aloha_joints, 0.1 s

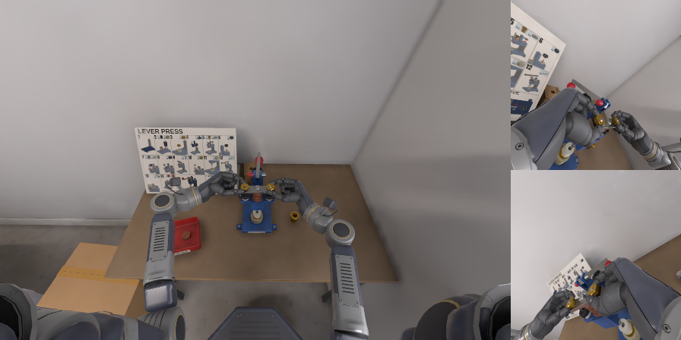R joints 44 -9 -35 99 76 -48 3, 485 -52 236, 26 96 -12, 97 -26 0, 9, tips 15 31 124, 15 65 125, 6 45 63, -10 42 56, -22 42 51. L joints -4 10 17 83 80 -75 0, 488 46 237, -15 -98 -13, -99 15 0, 7, tips 14 -32 123, 16 -64 125, 6 -45 63, -10 -42 56, -22 -42 51. Torso joints 653. Base. Head 0 49. Camera 111 1 751, 66 0 -75, 0 -100 0
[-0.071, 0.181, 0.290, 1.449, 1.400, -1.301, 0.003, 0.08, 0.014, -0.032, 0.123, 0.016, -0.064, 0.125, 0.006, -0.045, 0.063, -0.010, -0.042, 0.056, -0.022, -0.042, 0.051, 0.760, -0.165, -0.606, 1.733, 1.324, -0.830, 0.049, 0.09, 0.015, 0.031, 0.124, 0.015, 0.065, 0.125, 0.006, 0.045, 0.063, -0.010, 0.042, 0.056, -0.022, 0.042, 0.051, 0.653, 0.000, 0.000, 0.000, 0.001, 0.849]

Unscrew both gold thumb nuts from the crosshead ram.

[-0.078, 0.174, 0.287, 1.455, 1.401, -1.287, 0.004, 0.00, 0.020, -0.070, 0.103, 0.022, -0.026, 0.104, 0.006, -0.045, 0.063, -0.011, -0.042, 0.056, -0.021, -0.042, 0.051, 0.759, -0.164, -0.608, 1.732, 1.325, -0.831, 0.049, 0.00, 0.020, 0.071, 0.103, 0.023, 0.025, 0.103, 0.006, 0.045, 0.063, -0.010, 0.043, 0.055, -0.021, 0.041, 0.051, 0.653, 0.000, 0.000, 0.000, 0.001, 0.848]
